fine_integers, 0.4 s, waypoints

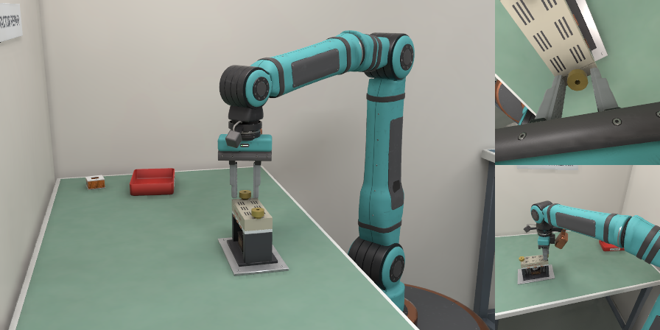R 492 342 981, 0 0 -100, 98 -18 0, 35. Camera 649 1530 1359, -13 -96 -26, -99 14 0
49154,34184,98115,24099,20107,52,3464

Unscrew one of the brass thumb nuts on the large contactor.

49203,34187,98082,26676,16509,29,0
